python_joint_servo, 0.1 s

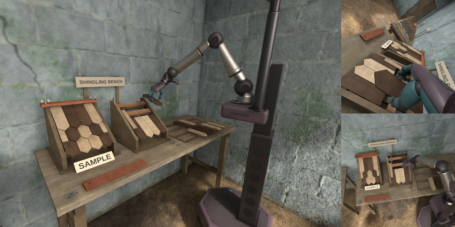R joints -26 36 -9 91 -120 -33 68, 593 261 1061, 32 -6 -95, 18 98 0, 53, tips 14 13 124, 24 81 125, 6 81 125, -10 43 56, -22 42 51. Torso joints 770. Base. Camera -170 1168 1264, 55 -80 -25, -82 -57 4
arm.servo_j([-0.447, 0.627, -0.161, 1.582, -2.094, -0.582, 1.178])
arm.gripper.move(0.053)
arm.move_thumb(0.014, 0.013, 0.124)
arm.move_index(0.024, 0.081, 0.125)
arm.move_middle(0.006, 0.081, 0.125)
arm.move_ring(-0.010, 0.043, 0.056)
arm.move_little(-0.022, 0.042, 0.051)
torso.move(0.770)
base.move(0.000, 0.000, 0.000)

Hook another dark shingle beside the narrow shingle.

arm.servo_j([-0.578, 0.688, -0.177, 1.501, -2.105, -0.474, 1.264])
arm.gripper.move(0.038)
arm.move_thumb(0.015, 0.031, 0.121)
arm.move_index(0.023, 0.071, 0.124)
arm.move_middle(0.006, 0.072, 0.123)
arm.move_ring(-0.010, 0.042, 0.056)
arm.move_little(-0.021, 0.042, 0.051)
